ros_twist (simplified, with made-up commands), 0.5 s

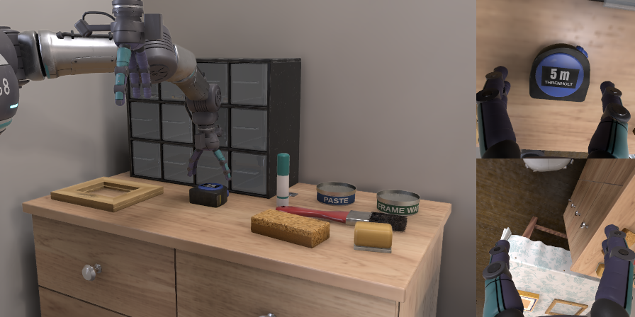R 272 47 280, 0 0 -100, 0 100 0, 83, tips 0 -50 96, 8 49 97, -8 49 97. L 307 498 64, 4 8 -100, 91 -41 1, 83, tips 0 49 96, 8 -48 97, -8 -48 97. Camera 459 -580 331, -8 97 -21, 100 8 0

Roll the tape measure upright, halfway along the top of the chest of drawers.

right_twist: {linear: {x: 0.000, y: 0.000, z: 0.000}, angular: {x: 0.00, y: 0.00, z: 0.00}}
right_gripper: {position: 0.083}
right_thumb: {thumb_x: 0.000, thumb_y: 0.000, thumb_z: 0.000}
right_index: {index_x: 0.000, index_y: 0.000, index_z: 0.000}
right_middle: {middle_x: 0.000, middle_y: 0.000, middle_z: 0.000}
left_twist: {linear: {x: -0.003, y: -0.034, z: -0.075}, angular: {x: -0.05, y: 0.04, z: -0.06}}
left_gripper: {position: 0.083}
left_thumb: {thumb_x: 0.000, thumb_y: 0.000, thumb_z: 0.000}
left_index: {index_x: 0.000, index_y: 0.000, index_z: 0.000}
left_middle: {middle_x: 0.000, middle_y: 0.000, middle_z: 0.000}
